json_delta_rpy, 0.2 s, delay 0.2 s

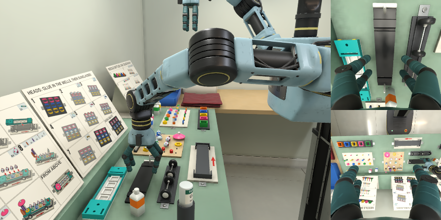R 412 -236 498, 0 0 -100, 0 100 0, 112, tips 19 -66 131, 19 66 131, -19 66 131, -19 -66 131. L 534 137 59, 0 0 -100, -100 -2 0, 64, tips 19 40 131, 19 -40 131, -19 -40 131, -19 40 131. Base. Camera 345 814 450, 16 -95 -28, -99 -16 -1

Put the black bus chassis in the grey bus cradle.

{"left": {"position": {"x": 2.5, "y": -1.1, "z": -14.6}, "grip": 0.58}}
